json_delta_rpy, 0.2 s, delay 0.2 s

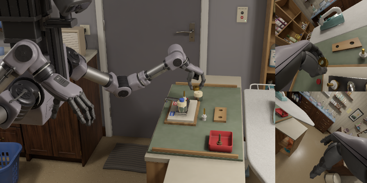R 305 -370 416, 0 0 -100, 100 0 0, 96, tips 15 -12 123, 26 105 124, 5 106 125, -16 106 122, -40 102 103. L 594 566 135, 1 1 -100, -89 -46 -1, 30, tips 15 -24 124, 22 -69 125, 5 -68 125, -12 -41 57, -27 -39 52. Base. Camera 728 -1313 927, -21 89 -40, 98 21 -4

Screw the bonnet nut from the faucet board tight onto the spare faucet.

{"left": {"position": {"x": -15.9, "y": -4.3, "z": -0.5}, "rotation": {"roll": 0.0, "pitch": 0.0, "yaw": -0.5}, "grip": 0.16}}
